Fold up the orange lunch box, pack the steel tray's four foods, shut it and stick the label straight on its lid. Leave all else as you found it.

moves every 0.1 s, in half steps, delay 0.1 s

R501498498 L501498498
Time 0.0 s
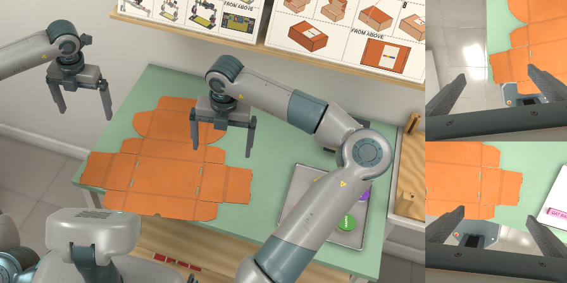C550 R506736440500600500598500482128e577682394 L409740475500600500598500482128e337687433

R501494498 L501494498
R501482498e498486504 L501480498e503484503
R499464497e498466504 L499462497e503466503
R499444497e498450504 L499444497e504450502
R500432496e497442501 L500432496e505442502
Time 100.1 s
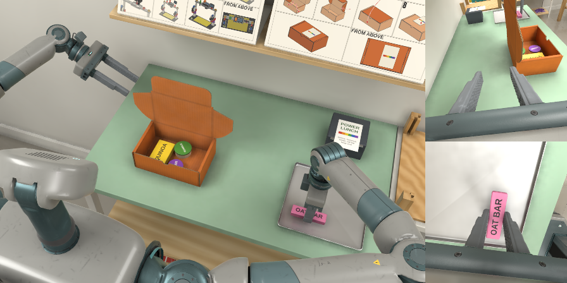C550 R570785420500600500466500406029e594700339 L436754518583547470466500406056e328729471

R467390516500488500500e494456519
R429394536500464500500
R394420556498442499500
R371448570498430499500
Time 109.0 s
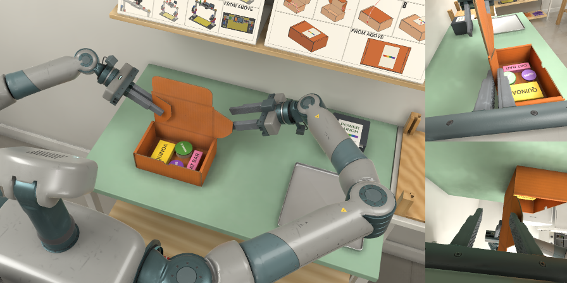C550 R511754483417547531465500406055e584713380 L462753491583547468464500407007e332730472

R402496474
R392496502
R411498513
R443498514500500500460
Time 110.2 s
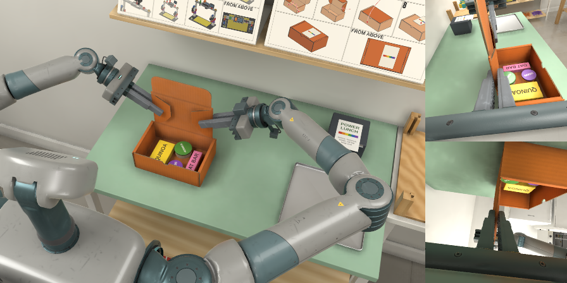C550 R492753480417547529467499406007e583711384 L462753491583547469464500407007e332730472

hold
R498498499502502501518
hold
hold
hold
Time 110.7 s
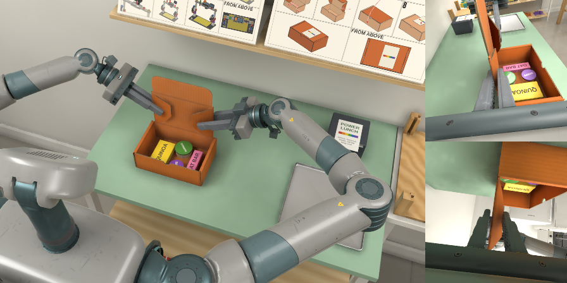C550 R491753480417547529467500406025e583711384 L462753491583547470466500406006e332730472

R528498486500502500519
R577496460
R606472444501506487500
R602432442505518465500e534446408
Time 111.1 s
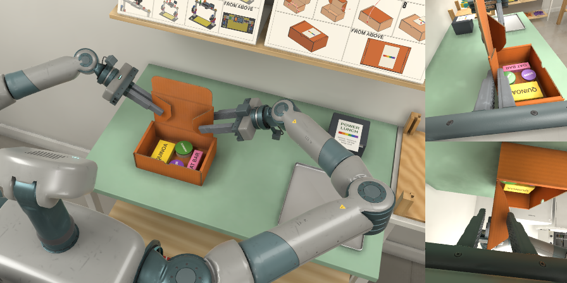C550 R495753479417547530466500406044e585711380 L462753491583547470466500406006e332730472

R573394454506528442500e522414425
R544372469507534429500e504402460
R525364487509538421500e486394502
R496372524511534415500
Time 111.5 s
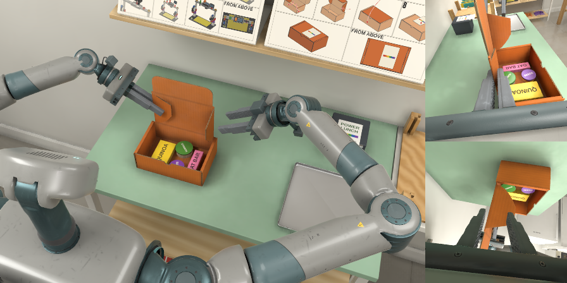C550 R509740470435565540457512411044e589700366 L463753491583547470466500406006e331730472

R467384560514528410500
R441400588514522408500
R427414601514516410500
R410436600512514418500e322386670
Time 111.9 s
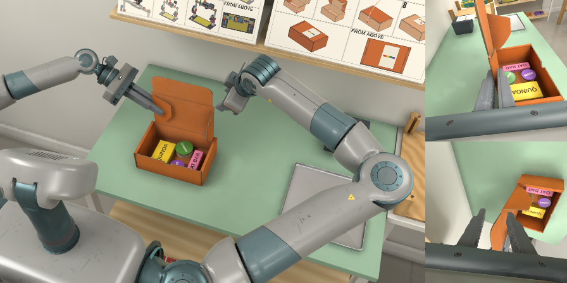C550 R506722477479583552455539420044e578678381 L463753491583547470466500406006e332730472

R392462592509512430500
R386494555507508449500
R392528502
R417558461499500487500
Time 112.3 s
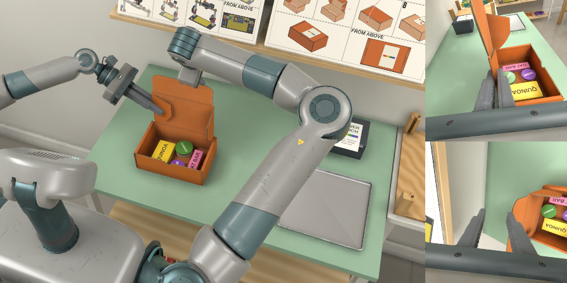C550 R491714492516581557470559425044e551661405 L462753492583547470466500406006e332730472

R443584436492500499500
R466602443484500506500
R482600461478500510500 L502498496500500500523
R493582477479500508500 L498498499
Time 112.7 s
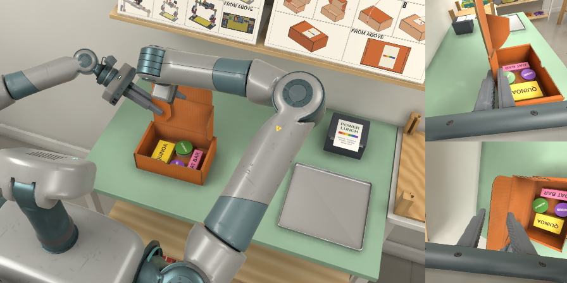C550 R480725485521581555472559424044e543662412 L462753491583547470466500406006e331730472

R498560490 L492498503500500500538
L460498511
L417498516
L393500510507500514500
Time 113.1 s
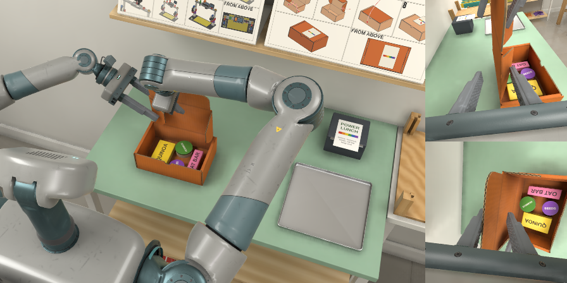C550 R479735483518586547470551419044e543668415 L461754492583547469466500406056e330730471

L395506491512500536500
L421508465522502560500e481404503
L445512445528500580500e519382521
L460510437534500592500
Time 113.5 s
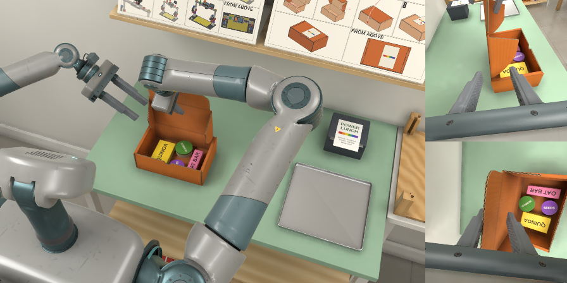C550 R479735483518586547470550419044e544668415 L444755492575560472466500406056e321724467

L466508434538500598500
R502500496 L486528443532500582500
L519564456520498553500
L535582470
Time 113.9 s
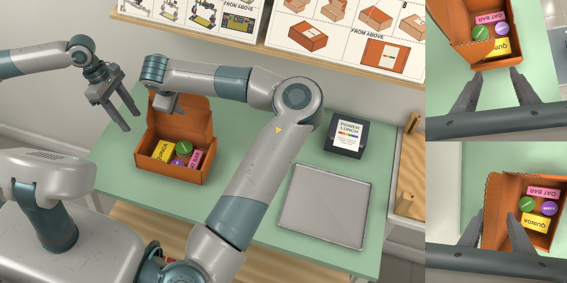C550 R479735483518586547470550419044e544668415 L439757481537592486465500406056e332705473

L530574482e545522518
L515548491
hold
L502508495
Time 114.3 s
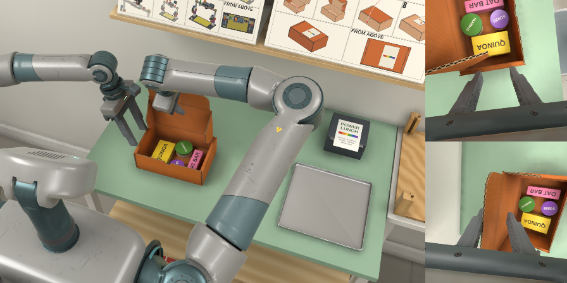C550 R479736483518586547470550419044e544668415 L443769478526596490466500406056e341706477

hold
hold
R505490509499496502500 L481464503499498502500
R508484517500492500500 L466428513497494497500
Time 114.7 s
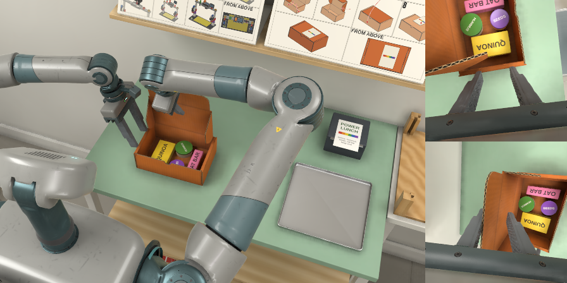C550 R479736483518586547470550419044e544668415 L444769478527596491466501406056e341706477

R509482515500492500500 L472416529492494474500
R504488506500494500460 L488432541481496448500
R502492501500498500460 L507456553475498428500
R500498500500500500467 L517470566470500415500e411604454
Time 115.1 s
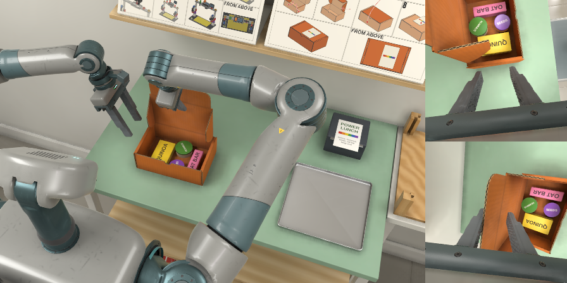C550 R480733485516587547473550418033e545668415 L440759481537592488469500405056e332706474

L522474573471498408500e430616456
L525476572472498409500e459620464
L547482547482496433500e496594485
L574488515e531554509
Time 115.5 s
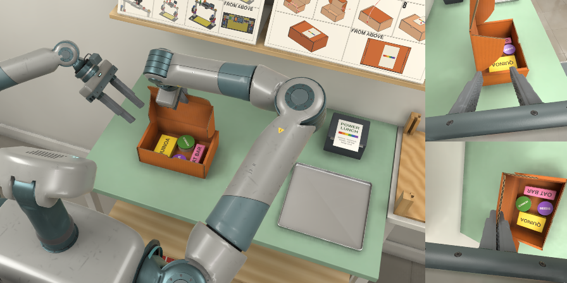C550 R480734485516587547473549417002e545668415 L443755492574562474468499405056e320723467

L598492486
R502498496502500501500 L602496473
L580498477
L550498485501498498460
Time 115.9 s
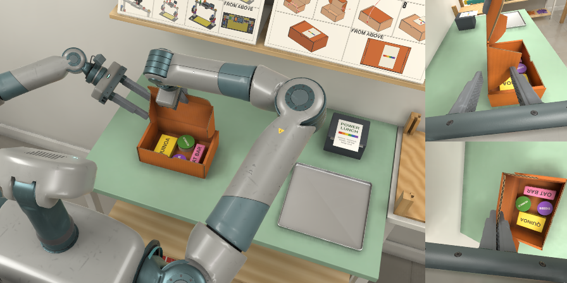C550 R480734485516587547473549417002e545668415 L456754493584548473469500405056e326729469

L525498493501498498460
L510498498501500498460
L504496495500500500481
hold
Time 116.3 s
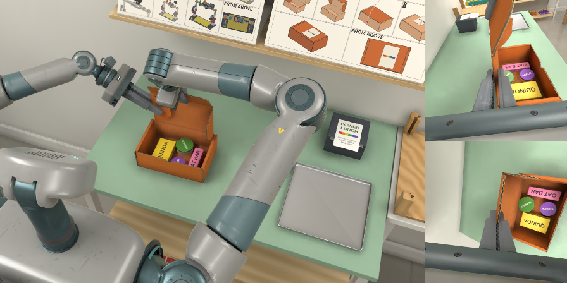C550 R480734485515587547474549417002e545668415 L462754492584547473470500405009e330730471

hold
hold
hold
R499498497502500501540
R499498497502500501540
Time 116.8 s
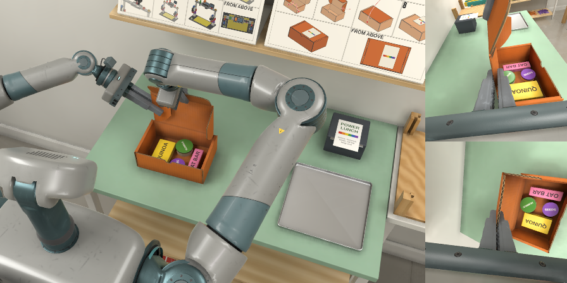C550 R480733485516587547474550417002e545668414 L462754492584547473469501405007e330730471

R499498497502500501540
R502498496500500500512
R502498496
hold
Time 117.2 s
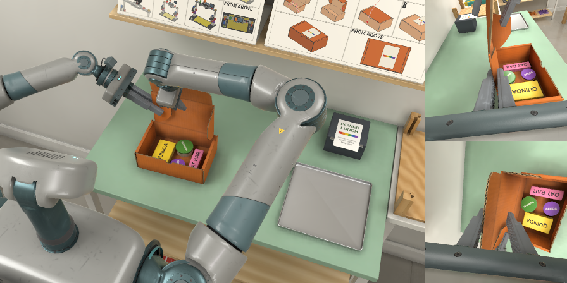C550 R480733485515587547474550417044e545668414 L462754492584547473469500405007e330730471

R500470491
R497422483e491456481
R498378486504500500500
R502358501507500499500
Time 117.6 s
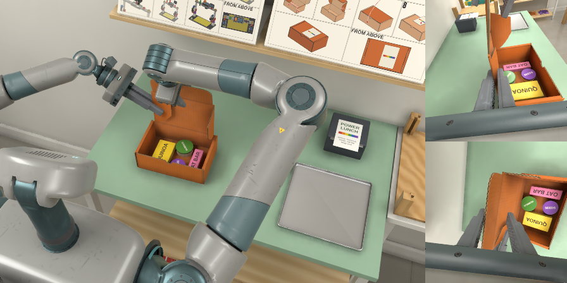C550 R480727484515587547474550417044e545666413 L462754492584547473469500405006e330730471

R514380537511500496500
R527424582516500494500
R532484591518500493500
R524542563518500495500
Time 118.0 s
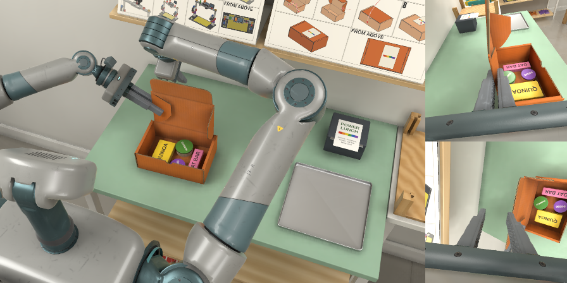C550 R482710491517583552475555420044e542658410 L462753491584547473470500405006e330730471

R508564512515500496500
R491554465e513516501
R481538439504500500500e509502495
R479534429497500501500
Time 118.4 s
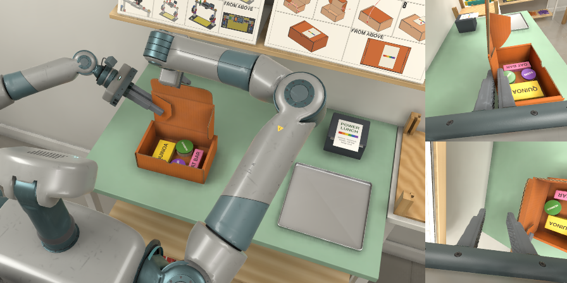C550 R483718494519579558476561425044e543662412 L462754492584547473469500405006e330730471

R483548435492500503500 L502496496
R486564448487500505500
R490578463482500505500
R496582481480500506500
